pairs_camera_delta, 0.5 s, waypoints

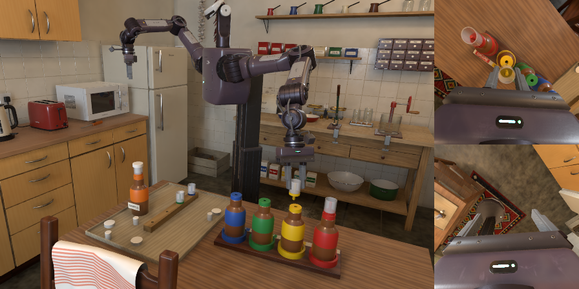R -498 -390 1739, -2 96 29, -33 -29 90, 110. L 247 128 961, 2 100 1, -99 2 -17, 33. Base. Camera 646, 3 -96 -29

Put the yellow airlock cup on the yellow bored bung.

R: position x=+0 y=+0 z=+0 | L: position x=+3 y=+18 z=-15 rotation rx=-0.1 ry=+0.0 rz=+0.0 grip=-8 | base forward=+0 left=+0 turn_left=+0.0
